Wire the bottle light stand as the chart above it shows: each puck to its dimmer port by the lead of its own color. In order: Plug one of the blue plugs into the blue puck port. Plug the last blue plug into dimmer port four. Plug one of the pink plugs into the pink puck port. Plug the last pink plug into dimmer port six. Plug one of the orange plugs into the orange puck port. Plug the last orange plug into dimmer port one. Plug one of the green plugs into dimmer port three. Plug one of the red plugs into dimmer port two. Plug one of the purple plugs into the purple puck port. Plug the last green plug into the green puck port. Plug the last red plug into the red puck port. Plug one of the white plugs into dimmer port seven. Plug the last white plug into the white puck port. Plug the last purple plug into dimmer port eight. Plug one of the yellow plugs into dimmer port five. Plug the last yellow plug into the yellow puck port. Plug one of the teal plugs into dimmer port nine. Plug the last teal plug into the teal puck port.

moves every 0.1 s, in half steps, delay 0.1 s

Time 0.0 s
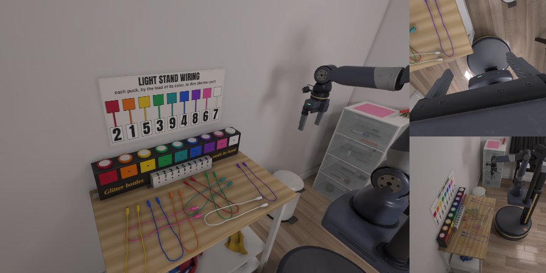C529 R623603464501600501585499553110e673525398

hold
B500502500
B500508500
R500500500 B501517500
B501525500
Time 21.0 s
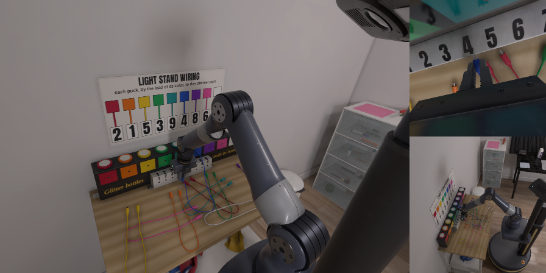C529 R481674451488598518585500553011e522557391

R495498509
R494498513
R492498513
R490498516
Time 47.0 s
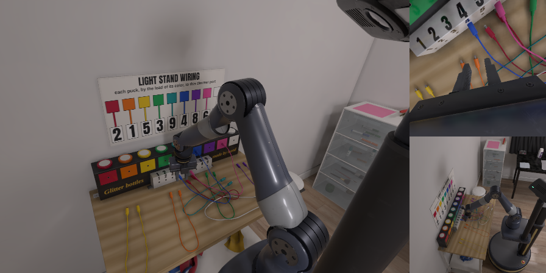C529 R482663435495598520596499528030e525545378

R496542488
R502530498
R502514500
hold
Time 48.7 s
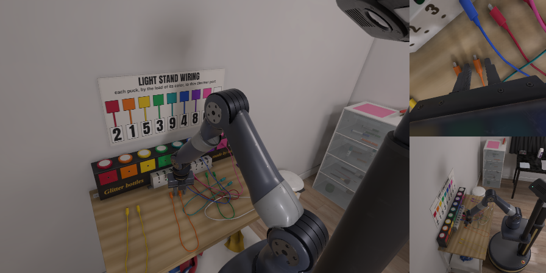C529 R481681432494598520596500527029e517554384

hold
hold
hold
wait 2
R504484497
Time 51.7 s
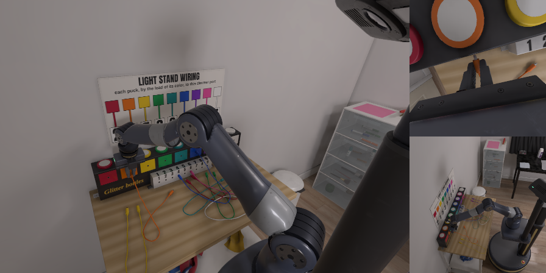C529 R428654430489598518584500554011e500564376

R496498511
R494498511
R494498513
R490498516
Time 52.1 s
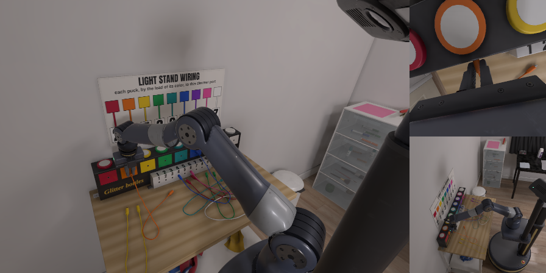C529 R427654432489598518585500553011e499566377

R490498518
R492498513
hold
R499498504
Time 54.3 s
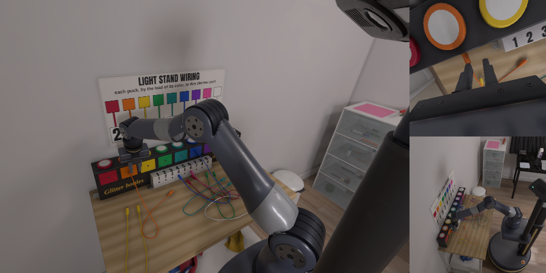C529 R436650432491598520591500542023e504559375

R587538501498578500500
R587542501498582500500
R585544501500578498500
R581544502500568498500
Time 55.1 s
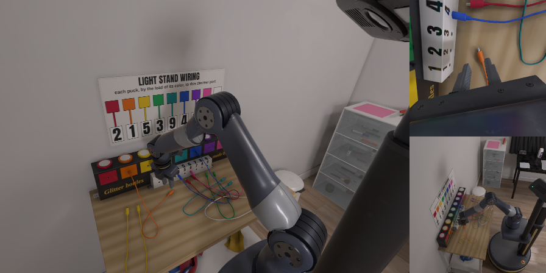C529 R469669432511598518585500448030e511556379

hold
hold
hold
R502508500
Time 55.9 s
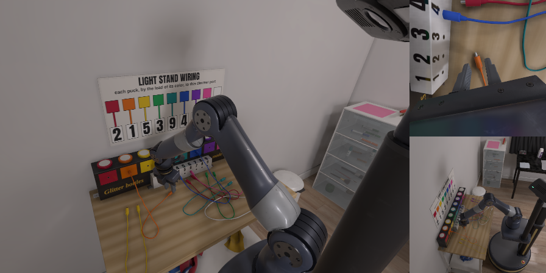C529 R470676432511598518586500449030e509558381

R502522502
R502512500
hold
hold
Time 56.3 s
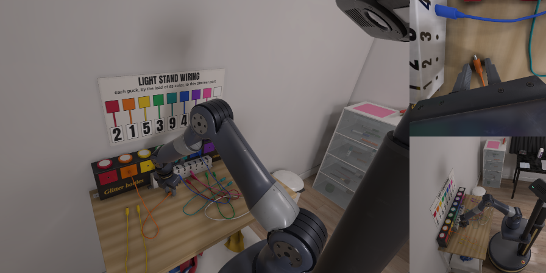C529 R470681433511598518586500449030e508562383

R502498498500500502470
hold
R502498500500500500500
hold
R502498500
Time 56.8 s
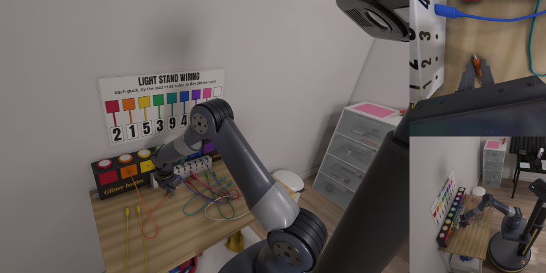C529 R470681433510598518586500449013e508562383

hold
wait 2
R504482497
R503464495500496500500
R501452494500472500500
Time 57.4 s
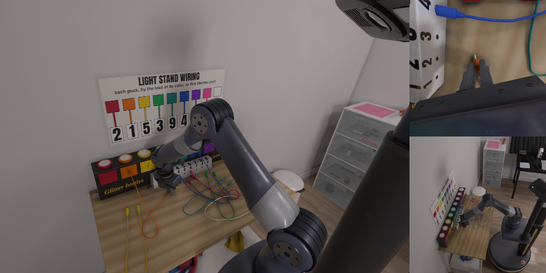C529 R471679433510598518586500450012e508561382

R501450494500446500500
R495454497500430500500
R490464498500422500500
R480476499500416500500
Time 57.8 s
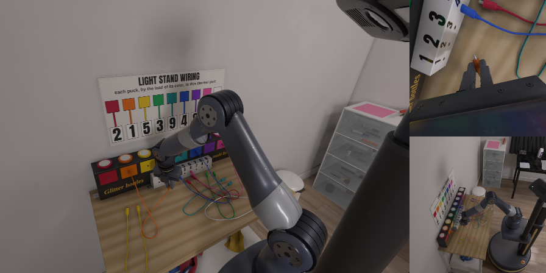C529 R470669432504598520598500483012e513553378

R470488502500416502500
R465512511500428502500
R468532517500444500500
R476536518500470500500
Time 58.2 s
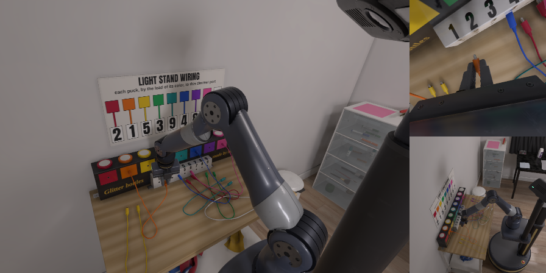C529 R464667433491598519591500541012e514553378

R488530514
R497518509
hold
hold
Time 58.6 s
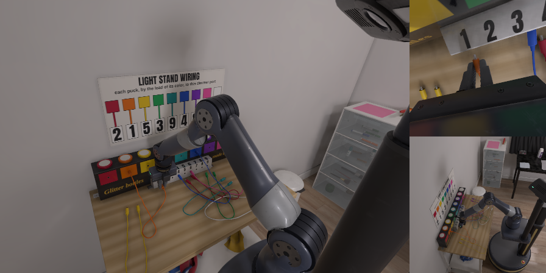C529 R460674436489598517585500553012e511559383

hold
R499500504500498500500
R495500509
R493500509
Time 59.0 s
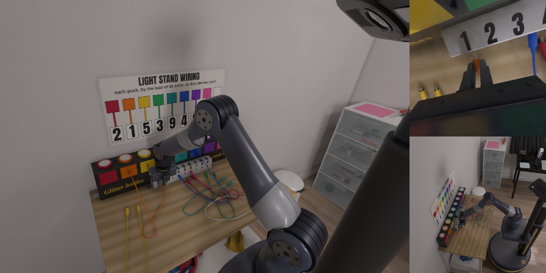C529 R460675437489598517584500554012e511559383

R495498509
R495498509
R496498511
R494498511
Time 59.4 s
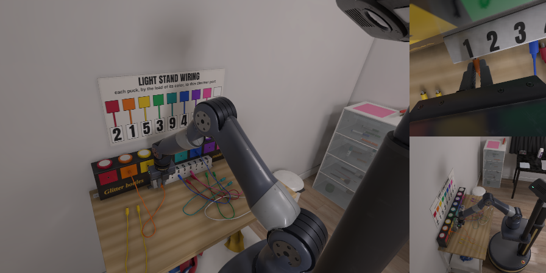C529 R458675439490598517584500553012e510561384

R492498513
R490498516
R489498518
hold
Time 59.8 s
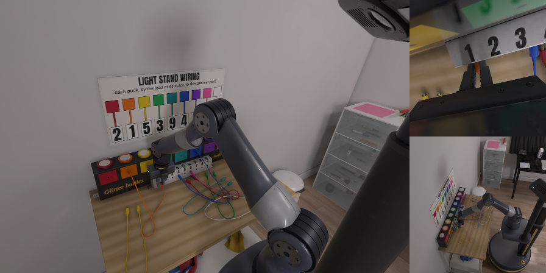C529 R457675440490598516584500553012e509562385

hold
R499498504
R502498498
hold
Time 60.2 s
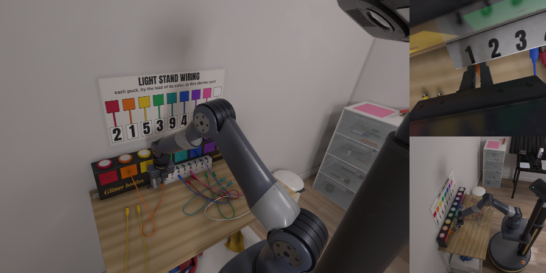C529 R457675440490598517584500554012e509562385

hold
R502498498
hold
hold
R503496495
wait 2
R503496495500500500511
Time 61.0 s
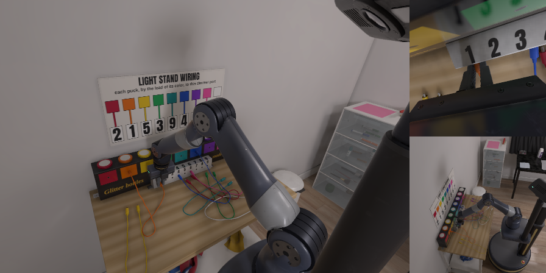C529 R457675440489598518585500553012e510562385

hold
hold
hold
R502490498
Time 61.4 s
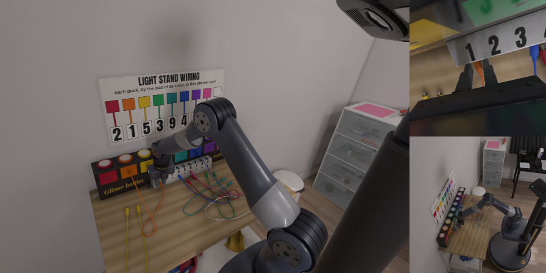C529 R458675440489598518585500553023e510561384

R505474495
R520456499500500500507
R542442510
R567438526
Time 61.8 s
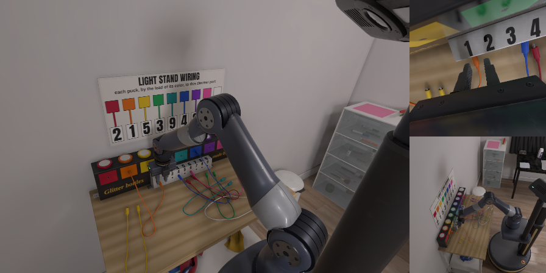C529 R460668440489598518584500554030e512558383

R589446539498502500500
R600452548500506500500
R602456549500510500500
R602458549500514500500
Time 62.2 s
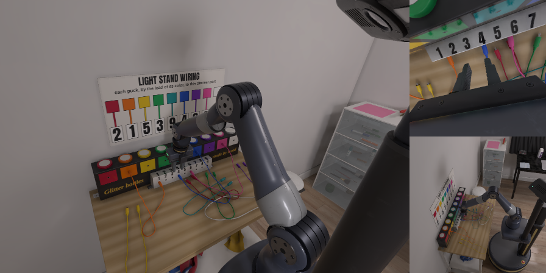C529 R480656448489598518586500551030e524549383

R605458551500518500500
R605458551500518500500
R603460551500518500500
R596470548500518498500
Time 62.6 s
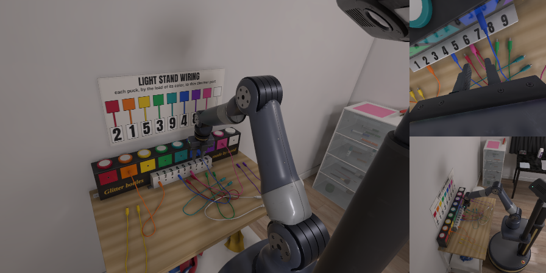C529 R502647460491598519592501540030e537544384

R589492543500516498500
R570526534502516500500
R550562525502514500500
R528586512500512498500
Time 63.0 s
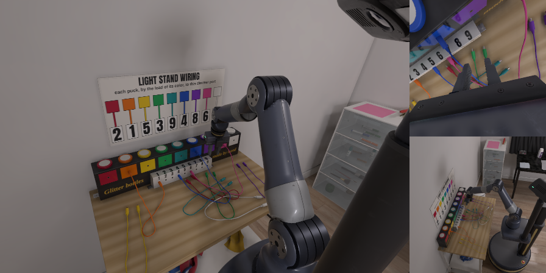C529 R520649468494598520596501528030e544545388

R511592504500510498500
R502580500502508500500
R500558498
R502532498
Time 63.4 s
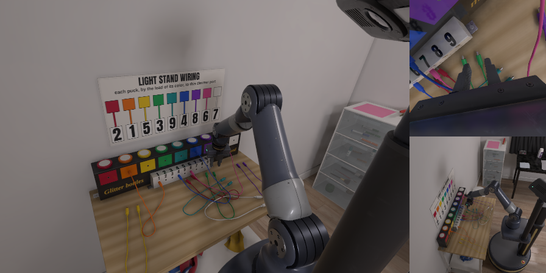C529 R522668469496598520598500521030e543553396

R502514498500500500500
hold
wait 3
R500498500
hold
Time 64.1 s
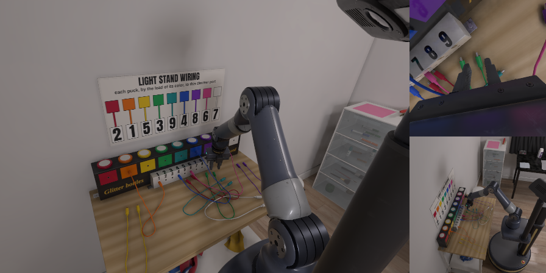C529 R522671469496598520598500521030e542555398

R500498500
hold
hold
R502508498
R503520495500498500500
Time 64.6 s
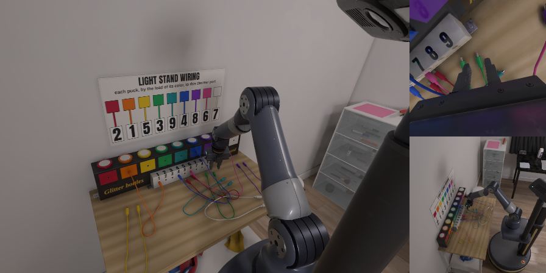C529 R522671470496598520598500521030e542555398

R503532495
R502538498500498500500
R502534498
R502524498
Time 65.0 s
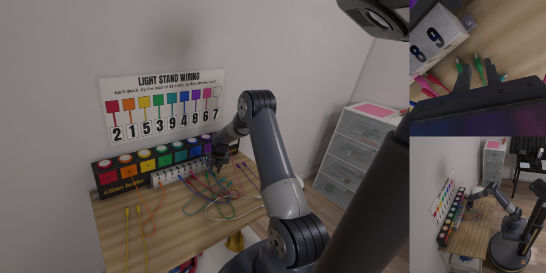C529 R522678469495598520597500523030e542558401

hold
R502502500
hold
R500500498500500500470
hold
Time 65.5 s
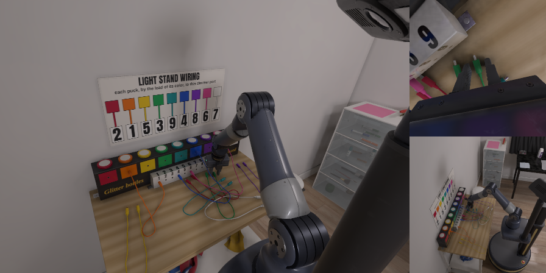C529 R523681469495598520597500523030e541560403

hold
R502498500
hold
hold
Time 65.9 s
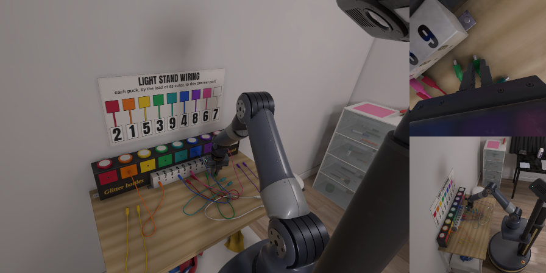C529 R523681469495598520597500523012e541560403

hold
hold
R502476498
R502450498
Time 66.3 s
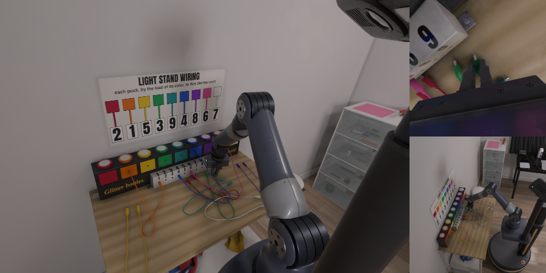C529 R523680469495598520597500523011e541560403

R501416494502500502500
R502388488504498501500
R503366479509498503500
R504356471513496504500
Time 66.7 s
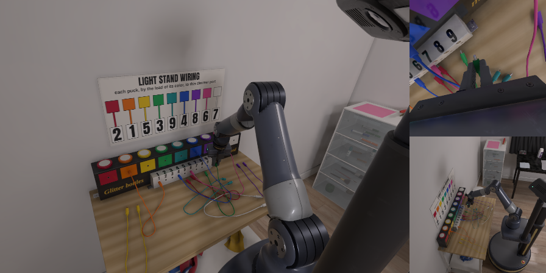C529 R523660467494597523597500523011e544550394

R505354465515496504500
R504352461517496504500
R504352461519494505500
R504354461519494505500
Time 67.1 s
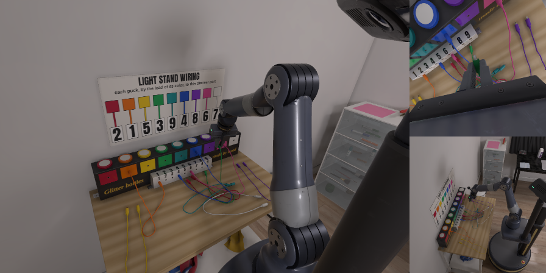C529 R523628460491593535596500526011e550534371

R506350461519494507500
R504352461519494507500
R505356463519494507500
R505350463521494507500
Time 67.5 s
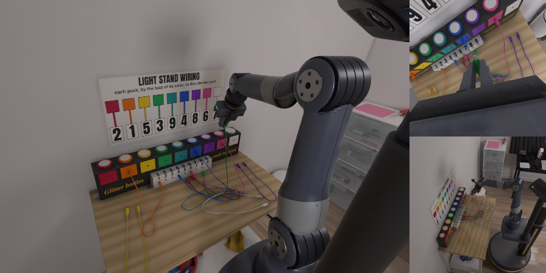C529 R524595451484586548595500531011e558526347

R505352465521494507500
R505352463522494509500
R505354463522494509500
R504350461521494507500
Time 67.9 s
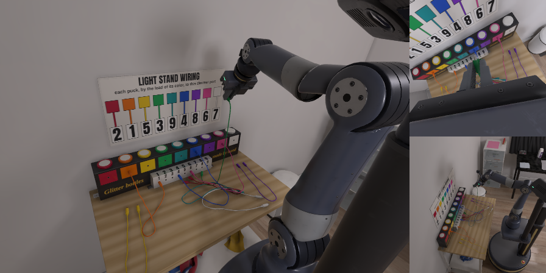C529 R525563443477576560594500535011e564525329

R504352461519494507500
R505352463518494510500
R505352463517496508500
R504352461515496506500
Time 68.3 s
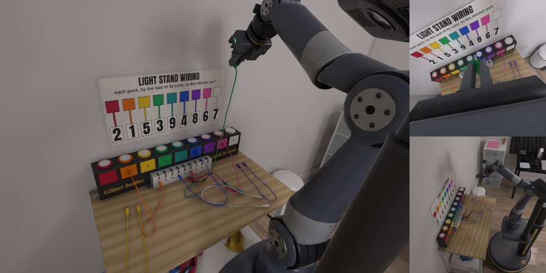C529 R526530434470565570592500539011e566526320

R500366462513496506500
R497384464511496506500
R489418467509498505500
R484454472
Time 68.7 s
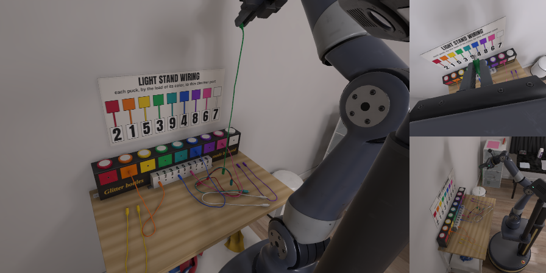C529 R525502426466557575591500541011e566526322

R488482486502498502500
hold
R500500502500500500500
hold
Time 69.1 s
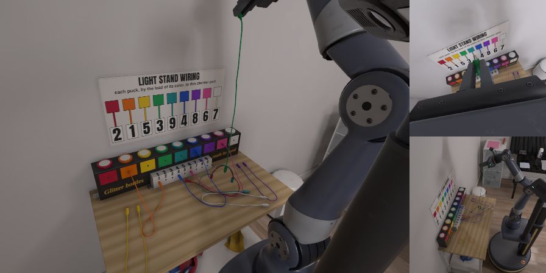C529 R523498423465556575591500542011e566525323

hold
hold
hold
hold
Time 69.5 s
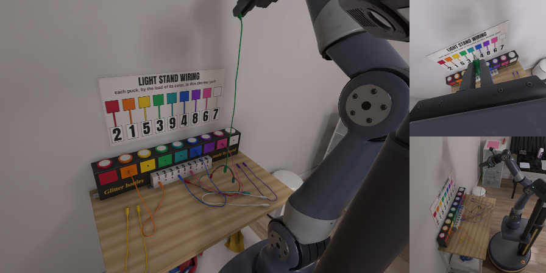C529 R523498423465556575591500542011e566525324

R500502502
hold
hold
R502498500
